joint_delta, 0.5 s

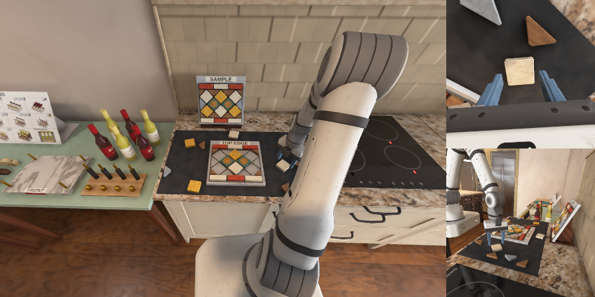R joints 24 29 120 0 31 30, 473 -184 955, 0 1 -100, -82 -58 0, 58. Torso joints 574. Base. Camera 3 143 1603, 66 -5 -75, -8 -100 0

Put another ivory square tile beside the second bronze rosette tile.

R498517499496482506500
